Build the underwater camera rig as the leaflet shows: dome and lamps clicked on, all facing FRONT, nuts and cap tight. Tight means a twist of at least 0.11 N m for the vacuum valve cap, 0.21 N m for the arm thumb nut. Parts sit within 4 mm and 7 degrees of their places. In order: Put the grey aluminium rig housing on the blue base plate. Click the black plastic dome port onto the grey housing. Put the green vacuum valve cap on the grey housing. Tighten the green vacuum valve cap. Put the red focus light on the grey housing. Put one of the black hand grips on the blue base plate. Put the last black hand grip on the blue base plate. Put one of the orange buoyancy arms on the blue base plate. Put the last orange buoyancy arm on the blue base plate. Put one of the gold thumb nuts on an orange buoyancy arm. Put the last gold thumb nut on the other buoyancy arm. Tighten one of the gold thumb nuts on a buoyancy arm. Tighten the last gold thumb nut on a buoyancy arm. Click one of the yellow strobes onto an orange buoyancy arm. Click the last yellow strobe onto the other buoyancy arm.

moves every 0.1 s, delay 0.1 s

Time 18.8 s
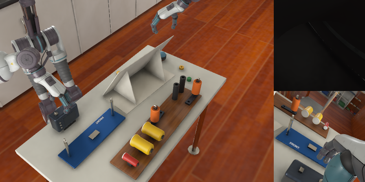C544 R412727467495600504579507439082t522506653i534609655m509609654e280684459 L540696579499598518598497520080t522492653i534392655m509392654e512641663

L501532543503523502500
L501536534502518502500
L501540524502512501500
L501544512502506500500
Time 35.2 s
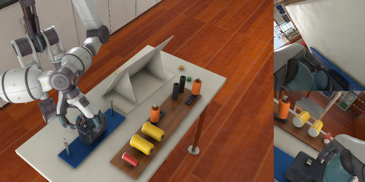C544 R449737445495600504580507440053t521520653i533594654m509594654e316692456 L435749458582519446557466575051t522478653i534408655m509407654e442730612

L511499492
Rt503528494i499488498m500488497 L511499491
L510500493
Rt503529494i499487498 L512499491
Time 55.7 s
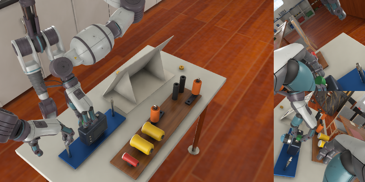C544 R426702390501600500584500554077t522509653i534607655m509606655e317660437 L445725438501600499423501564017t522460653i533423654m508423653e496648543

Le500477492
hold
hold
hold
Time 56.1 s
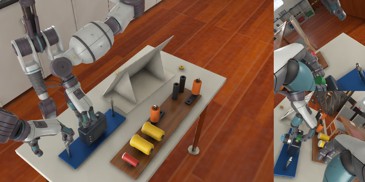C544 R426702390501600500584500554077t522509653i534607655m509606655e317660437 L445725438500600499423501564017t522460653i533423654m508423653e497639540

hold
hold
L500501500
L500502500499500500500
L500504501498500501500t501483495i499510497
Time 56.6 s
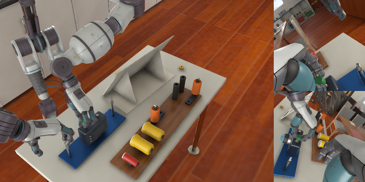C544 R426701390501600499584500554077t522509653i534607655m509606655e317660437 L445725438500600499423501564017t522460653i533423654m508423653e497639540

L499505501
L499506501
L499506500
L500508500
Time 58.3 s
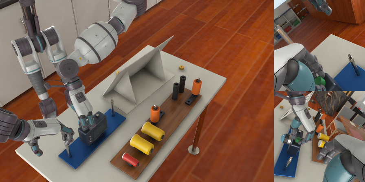C544 R426701390501600499584500554077t522509653i534607655m509606655e317660437 L445730438501600500445500584017t520461653i533425654m508423653e500638545

L501503500500549502500e514471513
L501503499500540501500
L501502499499530501500t503480494m500507498
L501502499500522501500i499509497
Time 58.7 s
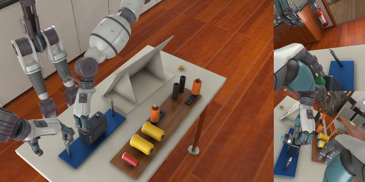C544 R426701390501600499584500554077t522509653i534607655m509606655e317660437 L445730438501600500507499600017t521461653i533425654m508424653e506627549

L501502499500520501500e494473488
L501503499500520501500m500507497
L501503499500520501500t503480494e492482489
L501503498500519500500e499507499
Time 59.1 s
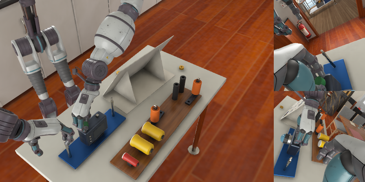C544 R426701390501600499584500554077t522509653i534607655m509606655e317660437 L445730438501600500536500593017t521461653i534425654m508424653e504616546

L500502498500518500500e506531509
L500502499500518501500e508545514
L500502499500518501500e505547514
L500502498500518501500e500545511
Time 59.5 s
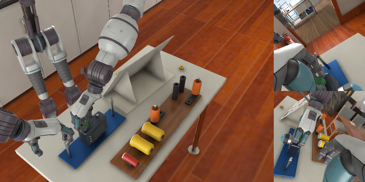C544 R426702390501600499584500554077t522509653i534607655m509606655e317660437 L445730438501600500559500581017t522462653i534425654m509424653e505624548

L499502498500521500500e495548507
L499502498500528500500e488556502
L499502498500535501500t502481494m500505498e479559494
L500503499501541501500e471546481
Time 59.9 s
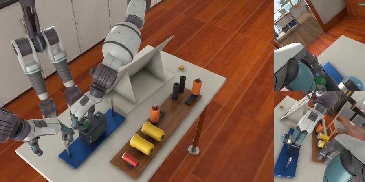C544 R426701390501600499584500554077t522509653i534607655m509606655e317660437 L446730438501600500580499560017t522462653i534425654m509424653e504643551

L499503499501547500500
L499503499501552499500
L498502499501554499500t502480493i498510496m500507497e456494448
L498502499501549500500
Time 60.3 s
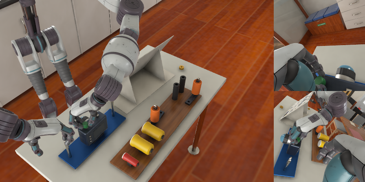C544 R426701390501600499584500554077t522509653i534607655m509606655e317659437 L446730438500600499600500501017t522461653i534424654m509423653e491654540

L498502499501539500500t502479493
L498501500501525499500t502476492i498512496m499508497
L499501500501512499500t502473490i498514495m499510496
L499501500501504499500t503472490
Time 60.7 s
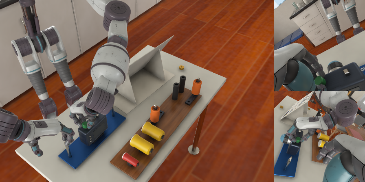C544 R426702390501600500584500554077t522509653i534607655m509606655e317660437 L446730438499600499586500449017t522461652i534424653m509424653e478652526

hold
hold
L499500501500499500500t501486496i498507498m500505498
L499499501500498500500t500500499i499500500m500501500
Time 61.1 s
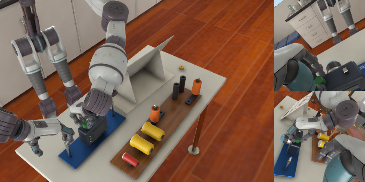C544 R426701390501600499584500554077t522509653i534607655m509606655e317660437 L446730438500600500584500446016t522461652i534424653m509424653e477652525

L499500501500498500500t500501500i500499500m500499500
L499500500500496500500
L500500500500488500500t500499500i501499500m500499500e510500509
L500500500500478501500t500499500i500498500m500498500
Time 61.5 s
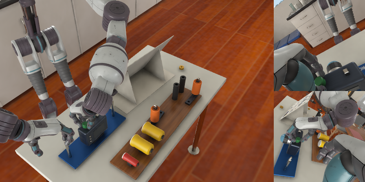C544 R426701390501600499584500554077t522509653i534607655m509606655e317660437 L446730438500600500585500448020t521464652i534423653m509423653e478652526

L501500501500464501500t500502500i500496500m500496500e531506532
L500501501499453501500
L501500501499448500500t501503499i500498500e542506549
L500499501499449501500t500502500i500498501m500498501
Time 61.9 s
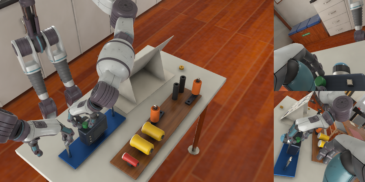C544 R426701390501600500584500554077t522509653i534607655m509606655e317660437 L446730438501600501600499492026t521465653i534420653m509419653e489654537

L500498500498454502500t500502500i500498501m500498501e533491539
L499500501498459502500t500502501i500497501m500497501
L500499500498463501500e522480523
L499501501499466501500
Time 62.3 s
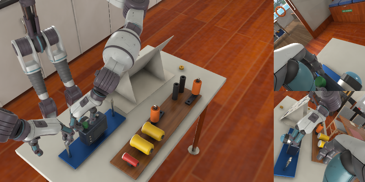C544 R426701390501600499584500554077t522509653i534607655m509606655e317659437 L446730438501600501584499554030t522468653i534417654m509417654e502651552

L500499500499468501500
L499500501499469501500e507505515
L499500501499469500500e501530520
L498502501499466500500e493553522
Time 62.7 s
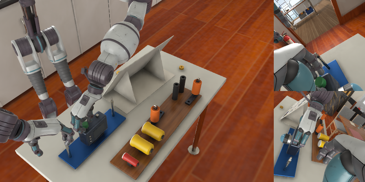C544 R426701390501600499584500554077t522509653i534607655m509606655e317659437 L446729438500600501552499586033t522469653i534416655m509416654e507646557

L500499499499464499500e488552517
L501499499499460499500
L501499499499457499500
L500500499499453499500
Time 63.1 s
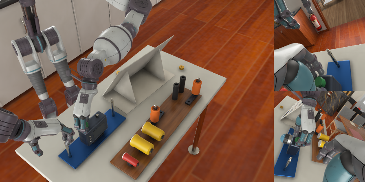C544 R426701390501600499584500554077t522509653i534607655m509606655e317660437 L446730438499600501505499600033t522469653i534416655m509416654e503664564

L499500499500450498500e472527479
L499500499500451498500
L499500499500460498500
L500500500501472498500e478511480
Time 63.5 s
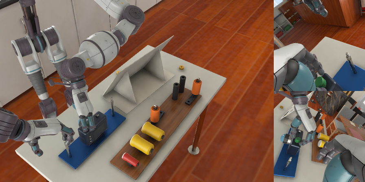C544 R426701390501600499584500554077t522509653i534607655m509606655e317660437 L446730438498600499442499582033t522469653i534416655m509416654e493676558

L500500500501485498500
hold
hold
hold
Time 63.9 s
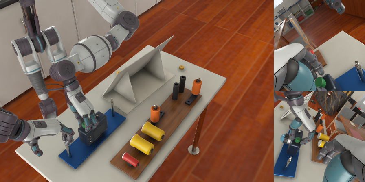C544 R426701390501600499584500554077t522509653i534607655m509606655e317659437 L445730438499600499423500564033t522469653i534416655m509416654e487679553

L500500500500501499500t500498500i500501500
L500501500501502499500t500495500i500505500m500504500
L500501500501503500500t500495500
L500500499500503500500t500495500i500505500m500504500
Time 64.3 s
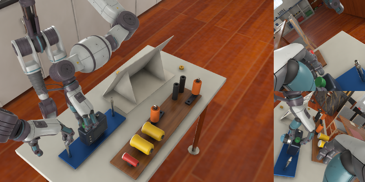C544 R426701390501600499584500554077t522509653i534607655m509606655e317660437 L445730438500600500424500565030t522467653i534417655m509416654e487679553

L500500500500502500500t500496500i500504500m500504500
L500500500500504500500t499500500i499500500m500501500
L501500500500512500500t500492498i499503499m500503499
L501500500500522500500t501482494i498508497m500506497e518489514
